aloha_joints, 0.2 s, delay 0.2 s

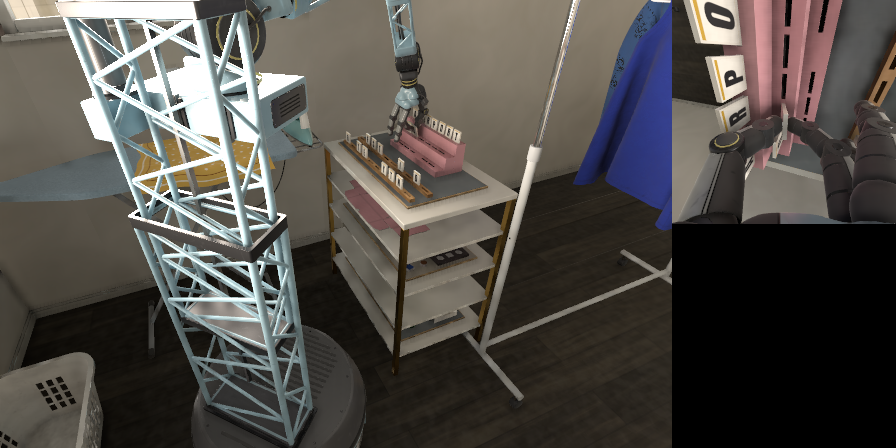R joints 21 70 16 74 -39 27 -121, 904 -185 128, 24 -10 -97, -71 66 -24, 1, tips 0 -12 176, 30 100 175, 0 12 178, -30 95 176. Torso joints 757. Base. Camera -605 -570 709, 73 37 -57, 42 -90 -4
[0.367, 1.227, 0.284, 1.289, -0.687, 0.465, -2.116, 0.01, 0.000, -0.012, 0.176, 0.030, 0.100, 0.175, 0.000, 0.012, 0.178, -0.030, 0.095, 0.176, 0.757, 0.000, 0.000, 0.000]

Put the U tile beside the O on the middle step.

[0.340, 1.255, 0.286, 1.216, -0.670, 0.577, -2.122, 0.02, 0.000, -0.013, 0.176, 0.030, 0.099, 0.175, 0.000, 0.013, 0.178, -0.030, 0.095, 0.176, 0.757, 0.000, 0.000, 0.000]
